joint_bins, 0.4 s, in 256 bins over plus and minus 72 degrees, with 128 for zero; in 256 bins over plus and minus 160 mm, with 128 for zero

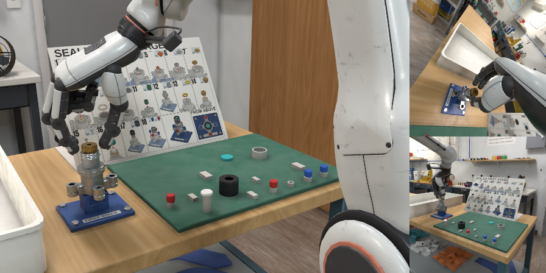R joints 9 11 101 25 71 -122, 622 51 145, 15 0 -99, 35 94 5, 34, tips 21 39 176, 34 94 178, 9 94 178, -14 57 93, -31 56 84. Torso joints 448. Base. Camera -97 340 406, 75 -57 -32, -61 -79 0

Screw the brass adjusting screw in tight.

128 150 98 99 179 76 43 128 132 128 128 124 128 128 122 128 128 128 128 128 128 128 128 128 128 128
